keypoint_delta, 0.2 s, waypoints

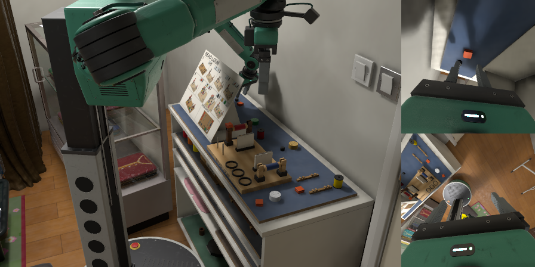R 132 352 878, 0 100 0, -14 0 -99, 110. L 177 833 1879, -23 92 31, -79 0 -61, 40. Base. Camera 911, -1 49 87, 100 2 0

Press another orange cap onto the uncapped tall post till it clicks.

R500500500 L498521507499498503501499501 B500500500
